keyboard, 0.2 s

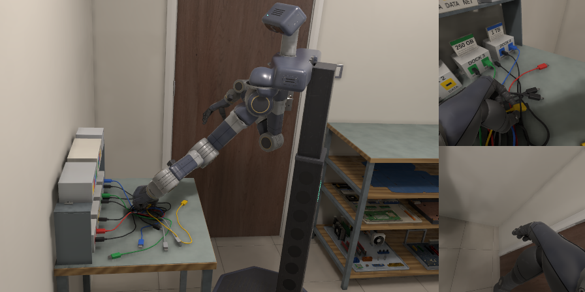R 33 700 2129, 0 100 0, -95 0 30, 96, tips 15 -12 123, 21 106 124, 4 106 125, -13 107 122, -28 104 102. L -197 814 1460, 16 88 45, 94 0 -34, 3, tips 16 -35 123, 16 -62 124, 6 -44 69, -10 -40 61, -20 -39 55. Base. Camera 834, 3 36 93, 100 -8 0

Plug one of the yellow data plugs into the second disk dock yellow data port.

L> r1 w1 x3 thumb -1 6 2 index -2 -6 2 middle 0 0 -3 ring 0 0 -2 little -1 0 -1
